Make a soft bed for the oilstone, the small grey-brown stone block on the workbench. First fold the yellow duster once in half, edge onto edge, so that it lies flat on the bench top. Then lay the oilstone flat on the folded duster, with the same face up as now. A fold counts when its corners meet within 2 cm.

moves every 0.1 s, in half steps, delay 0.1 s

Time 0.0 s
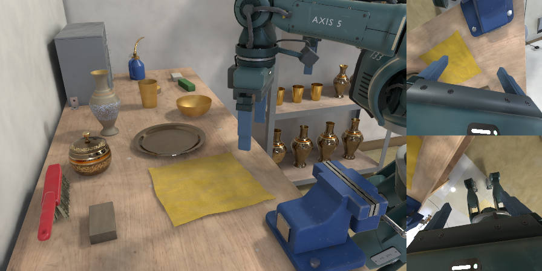C526 R573559480500600500536500593110e590522550 L522564389499600500464500407110e587522355

hold
R500496500 L500496500
R500486500e500486500 L500486500e500486500
R500470500e500470500 L500470500e500470500
R500458500e500458500 L500458500e500458500
R500450500e501454498 L500448500e499454502
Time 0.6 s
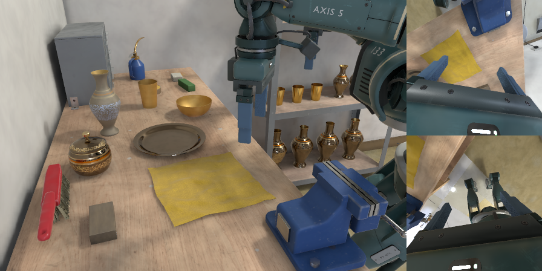C526 R573554480500600500536500593110e590519550 L522559389499600500464500407110e587519355

R500448500e501454498 L500450500e499454502
R500454500e500456500 L500456500e500456500
R500456500e500456500 L500456500e500456500
R500458500e500456500 L500456500e500456500
R500456500e500456500 L500456500e500456500
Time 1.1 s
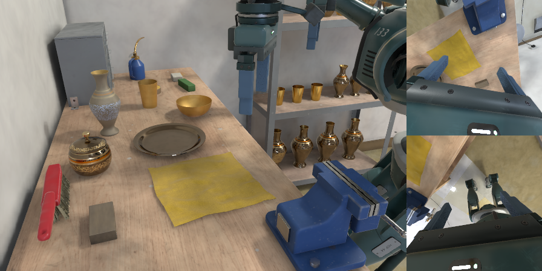C526 R573541480500600500536500593110e590507550 L521546389499600500464500407110e587506355

R500456500e500456500 L500458500e500456500
R500458500e500458500 L500458500e500458500
R500460500e500458500 L500460500e500458500
R500462500e500458500 L500460500e500458500
R500468500e499462502 L500466500e501462498
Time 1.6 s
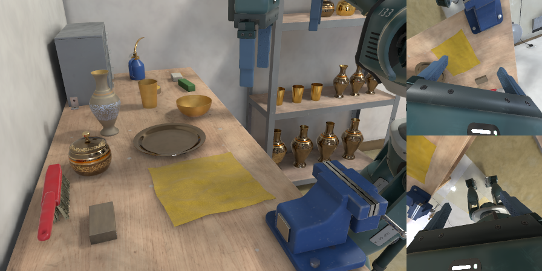C526 R573530480500600500536500593110e590496550 L522535389499600500464500407110e587495355

R500480500e497472503 L500480500e499474496
R500492500 L500494500
hold
hold
hold
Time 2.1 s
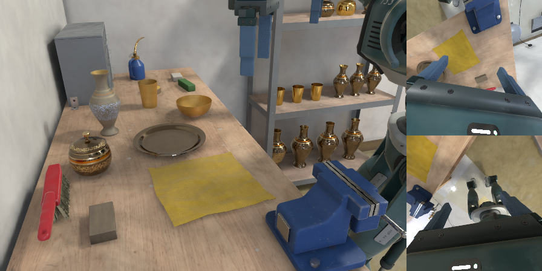C526 R573526479500600500536500593110e590490550 L522532389499600500464500407110e587489355

hold
hold
L499504496
L500516487502500501500
L499530477503500499500
L499546470505500497500
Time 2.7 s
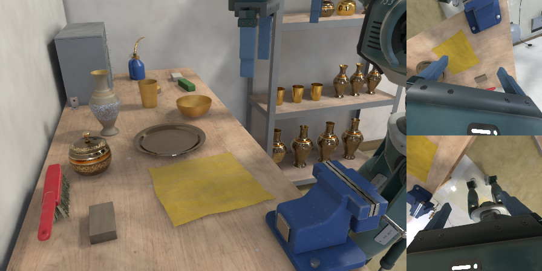C526 R573526480500600500536500593110e590490550 L522533388499600501464500407110e588491354

L498562468505502497500
L499576472506504496500
L498590480506508494500e495572477
L497600495508514494500e486588480
L495608515508520496500e477592488
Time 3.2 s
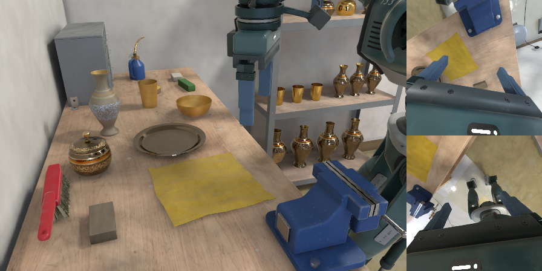C526 R573526480500600500536501593110e590490550 L521550380503600506461507408110e588505348

L490608535506526496500e469586498
L488604555503530497500e459584509
Re500502500 L488598572503536499500e451582519
L486586586501540503500e446574528
L483570595499542504500e441560537
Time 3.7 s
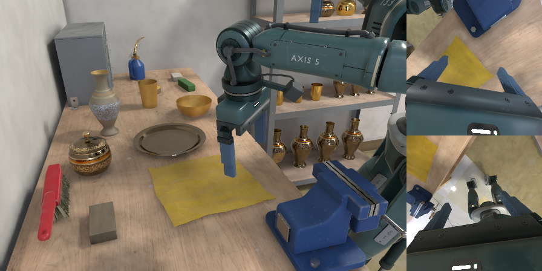C526 R573526480500600500536500593110e590490550 L518578391508599510440513421110e579529348

L486558597496542505500e442546542
L488544593495542509500e445532543
L491532583495538509500e449524544
L490522573495534509500e458516538
L493514559497528509500e466508533
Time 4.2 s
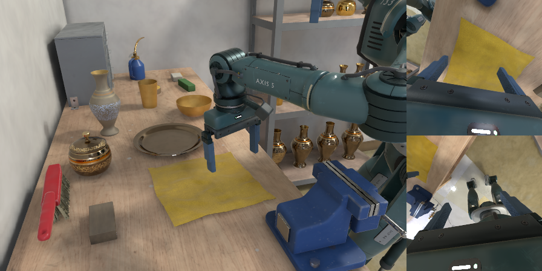C526 R573526480500600500536500593110e590490550 L514593415505600503414506449110e563541359

L494508542497520508500e478504522
L497504527499512504500e484502518
L498502512499506502500
hold
hold
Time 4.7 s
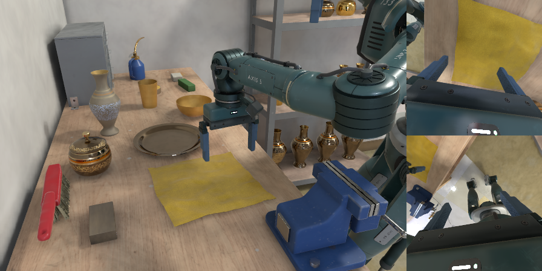C526 R573526480500600500536500593110e590490550 L513595426500600500407500464110e557542365

L501520498500500500460
L501540498500500500460
L499554497500500500460
L498556499500500500460
L500550500500500500464
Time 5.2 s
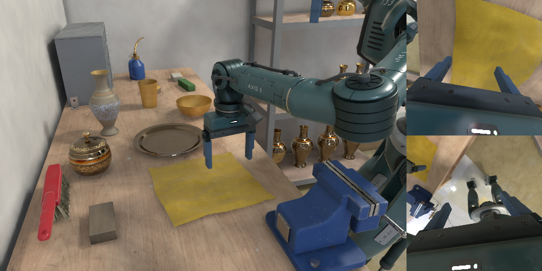C526 R573526479500600500536500593110e590490550 L513602425500600500407500464092e558544365

L500540500
L500528500
L500522500
L500518500
L500516500
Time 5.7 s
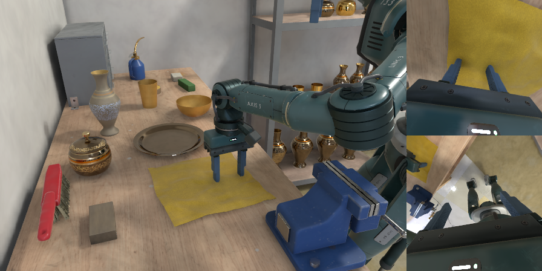C526 R573526479500600500536500593110e590490550 L513612425500600500407500464056e558547366

hold
hold
hold
L518508504500502500500
L535506508500506500500
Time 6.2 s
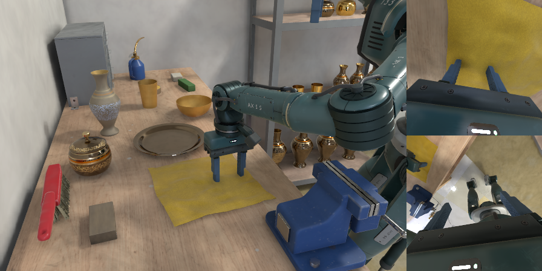C526 R574526480500600500536500593110e590490550 L513612426499600500407499464056e558548366

L551504511499510497500
L559504513499512497500
L561504514500510500500
L561504514500508500500
L561502514501506498500
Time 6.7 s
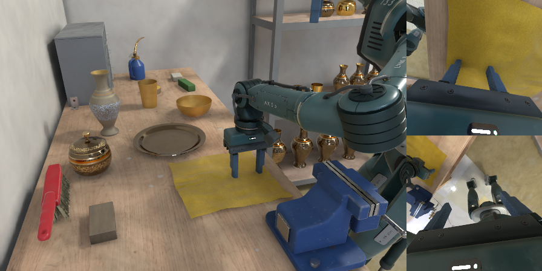C526 R573526480500600500536500593110e590490550 L526612429499600500404499472056e561547363

L559502513499506497500
L551502511
L542500508500502500500
L528486505498502506500
L518472504492500512500
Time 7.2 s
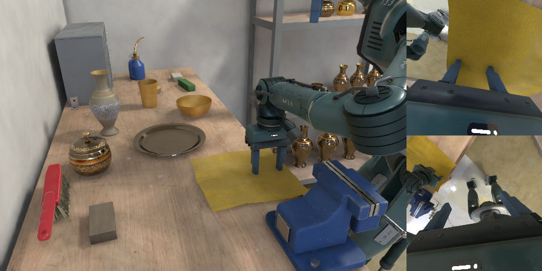C526 R573526480500600500536500593110e590490550 L539612432499600500403499476056e563547362

L517474506485498518500
L522484510480498523500
L527490509477498524500e471520537
L528492510477498526500e469528542
L527496509478496526500
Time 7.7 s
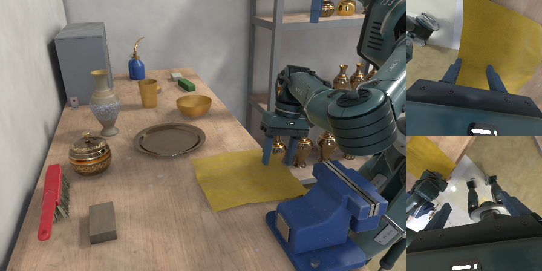C526 R573526479500600500536500593110e590490550 L544607434480597484406477476056e559550366

L527502509480496527500
L525506508480496527500e472532558
L525508508483496526500e454498573
L520512509485496527500e434462590
L517514506484496528500e427442610
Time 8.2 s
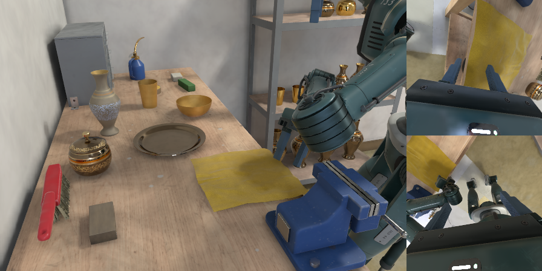C526 R573526479500600500536500593110e590490550 L551608436458585467416450479056e550557382

L507514498486496529500e442442616
L497514495488496530500e461456609
L487512494489496526500e478474583
L481506494493498521500e489484551
L485502495e497488522
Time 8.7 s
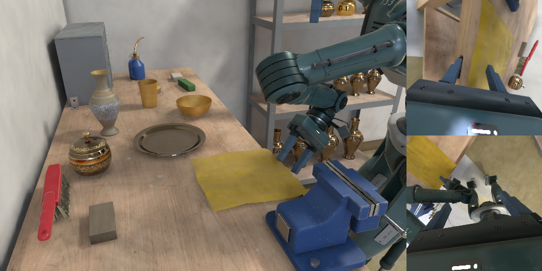C526 R573526480500600500536500593110e590490550 L550611436439566457433428484056e537545409

L494500498499500504500e497494508
hold
hold
L500502500501500498460
L500502500501500498460
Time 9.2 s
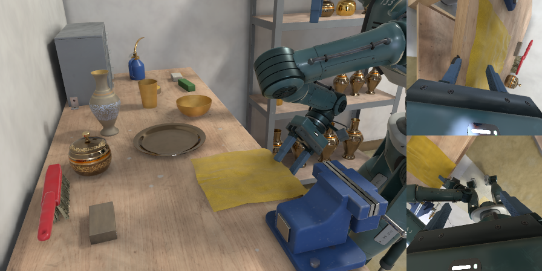C526 R573526480500600500536500593110e590490550 L549612436437564456435425484055e536543412

L500500500500500500460
L500500500500500500460
hold
hold
hold
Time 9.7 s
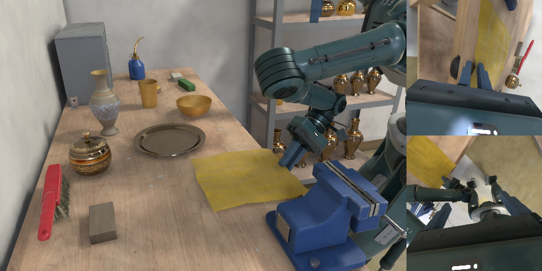C526 R573526480500600500536500593110e590490550 L549612435437564456435426484010e536543412

hold
L504504499
hold
hold
hold
L500502500503500486500
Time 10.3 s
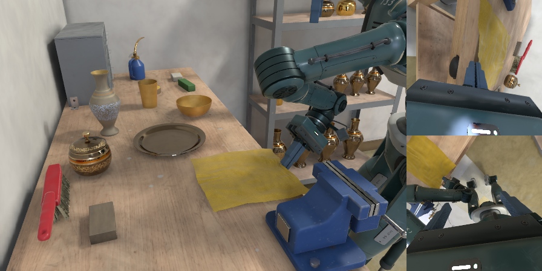C526 R573526480500600500536500593110e590490550 L549611436436564456436425484002e536543412

L496498499506500475500
L492496497507500467500
L491494497508500465500
L491492497508498463500
L491492497510500463500
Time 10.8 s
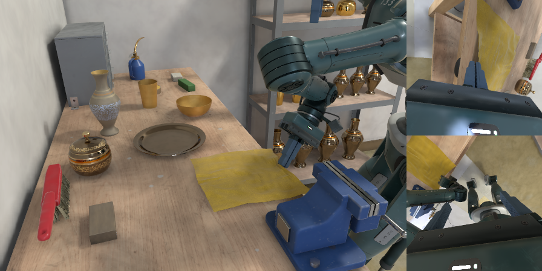C526 R573526480500600500536500593110e590490550 L548610435452577459421441481002e537535401

L491492497510500463500
L492494497510500463500
L492494499508500463500
L490494499508500463500
L490494499508500465500
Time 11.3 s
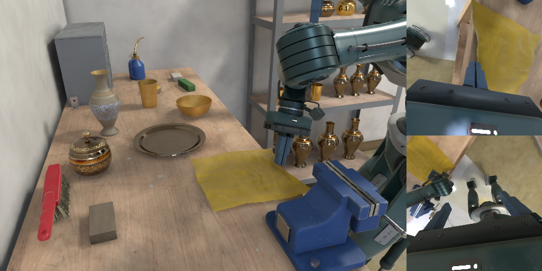C526 R573526479500600500536500593110e590490550 L546608434481592467407473477002e542528385

L491496497510500465500e513490475
L491496497510500463500
L491496497510500463500
L491498497508500465500
L488498498508500465500
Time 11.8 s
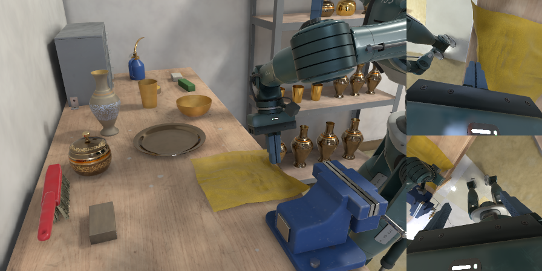C526 R573526479500600500536500593110e590490551 L543607434513596475403507476002e545526379

L487498496508500463500
L485500495508500463500
L482500496508500465500
L480500496508500465500
L469498492508500469500
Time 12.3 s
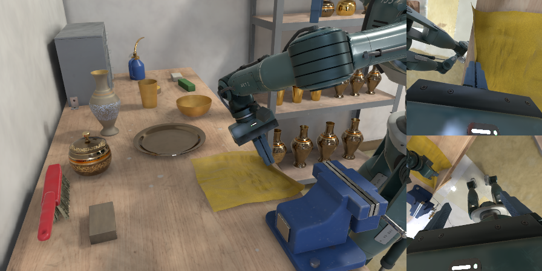C526 R573526479500600500536500593110e590490551 L539606433544588482411540478002e544529380

L455498489506500477500
L442500485502500494500
L430498483496500511500e489490521
L424498481494500525500
L422498482491500533500
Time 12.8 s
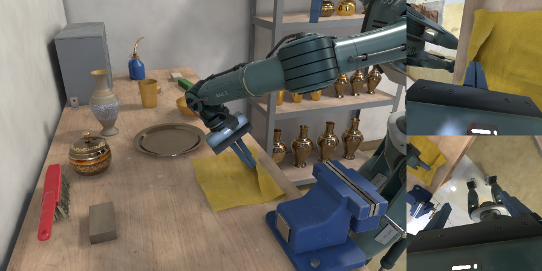C526 R573526480500600500536500593110e590490550 L526606430556582485417553479002e541532386

L422502482492500537500
L424506481492502537500
L434512484492502531500
L445518488494500523500
L459520490496500518500
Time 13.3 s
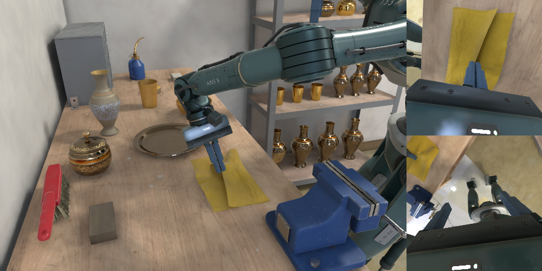C526 R573526479500600500536500593110e590490550 L506607425529593479406524477002e541529388

L469516492497500514500
L484508497497500508500
L494504498
hold
hold
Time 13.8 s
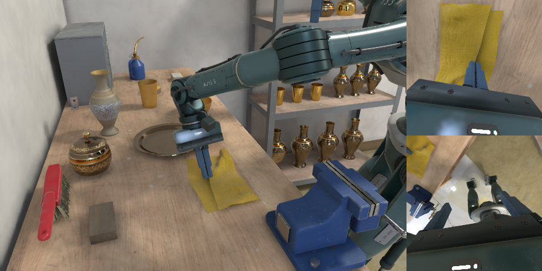C526 R574526480500600500536500593110e590490550 L500609424520595476404514476002e540530390

L489498494502500494500
L476496490503500491500
L467502487501500498500
L468506489497500508500e495496515
L479504493e497494509
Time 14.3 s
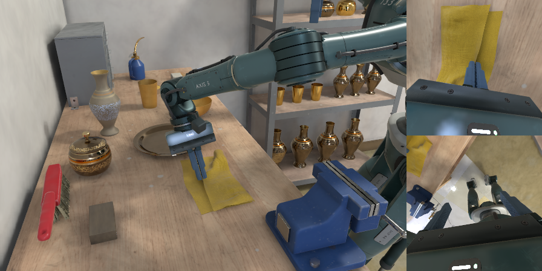C526 R573526480500600500536500593110e590490550 L495609422523595478405518476002e539531393

hold
L499504497499500502500
hold
hold
L500492500503500492500
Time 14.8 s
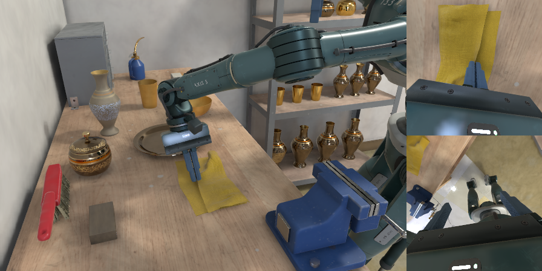C526 R573526480500600500536500593110e590490550 L493609421520595476404514476002e538530394

L498480499504500487500
L490476499503500486500
L480482496501500490500
L474492495
L472500495
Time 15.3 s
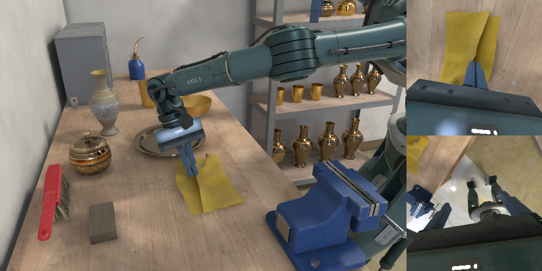C526 R573526480500600500536500593110e590490550 L490605421528593479406523477002e537531398

L477510494499500504500
L485518495497500508500
L494514500
hold
hold
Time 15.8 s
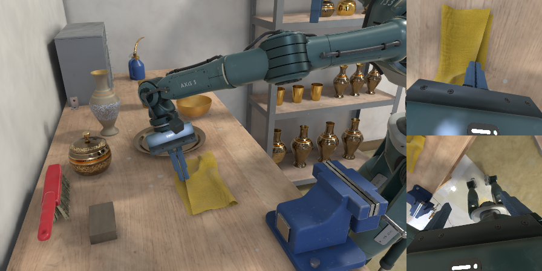C526 R573526479500600500536500593110e590490550 L485608420526594478405521476002e536534403

L498500499
hold
hold
L500500500500500500540
L500500500500500500540
